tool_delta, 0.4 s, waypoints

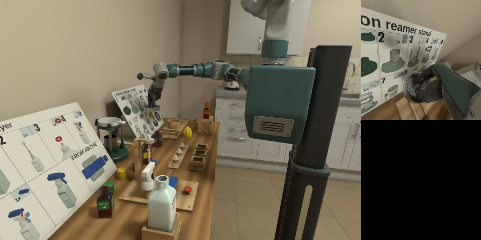R -149 242 1143, 0 100 0, -39 0 92, 7, tips 15 35 124, 24 58 125, 5 56 124, -10 42 56, -22 42 51. Base. Camera 420, 1 27 96, 100 -3 0

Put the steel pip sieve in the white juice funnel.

R617405468501500502493t502512496i498493498m500496498r500500500l501499501 B500500500
